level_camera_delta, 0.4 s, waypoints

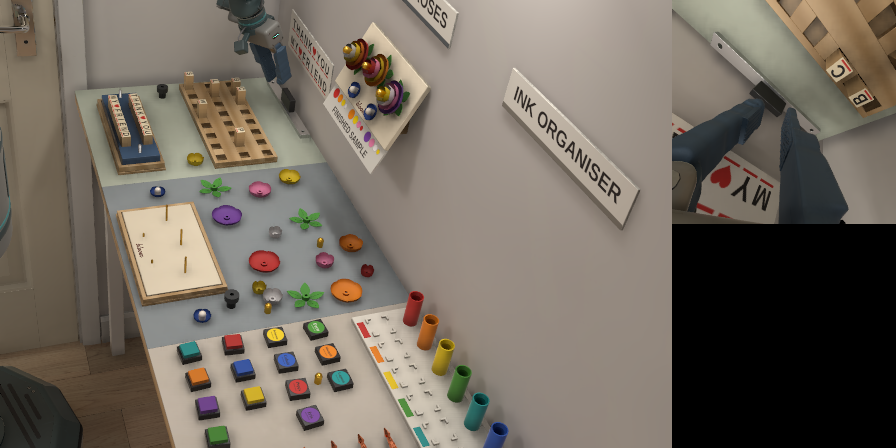R -16 954 1728, 36 92 14, -72 17 67, 26. Base. Camera 1886, 8 62 78, 99 -13 0

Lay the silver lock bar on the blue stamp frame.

R507506510515533500540 B500500500
